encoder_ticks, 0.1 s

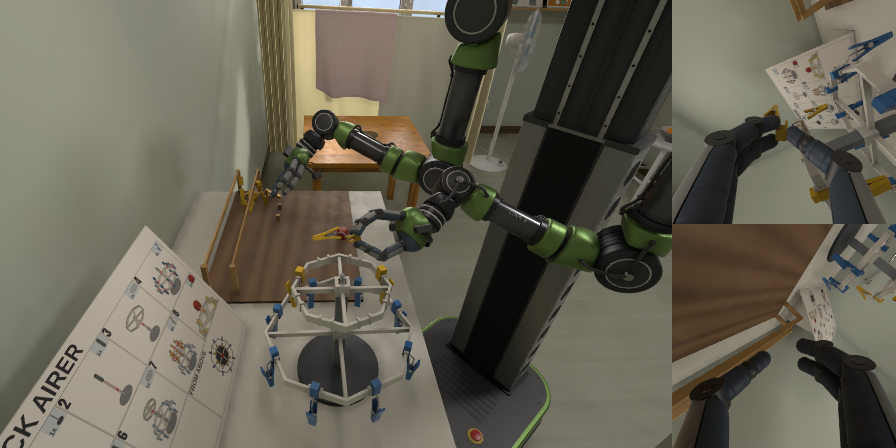R joints 66 -5 112 36 -77 -120, 418 -496 144, 83 42 -36, -11 76 63, 28, tips 0 -23 145, 12 22 146, -12 22 146. L joints -64 -4 111 -56 -82 23, 459 -136 221, 94 -34 4, 23 54 -81, 6, tips 0 10 145, 12 -12 146, -12 -13 146. Torso joints 640. Base. Camera 869 262 662, -53 -61 -58, -77 64 3
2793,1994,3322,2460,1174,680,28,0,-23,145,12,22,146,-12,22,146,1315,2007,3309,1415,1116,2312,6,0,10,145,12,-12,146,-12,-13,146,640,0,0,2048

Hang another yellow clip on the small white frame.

2852,2000,3289,2439,1309,497,28,0,-23,145,12,21,146,-12,22,146,1307,2003,3362,1473,1049,2478,0,0,4,142,12,-7,144,-12,-6,144,640,0,0,2048
